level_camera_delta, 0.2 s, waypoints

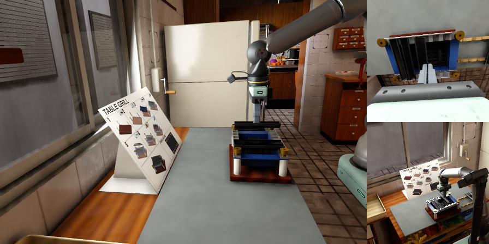R 241 242 792, 1 100 0, 17 0 99, 2. Base. Camera 410, -1 29 96, 100 5 0

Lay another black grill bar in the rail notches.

R497514482500500500499 B500500500
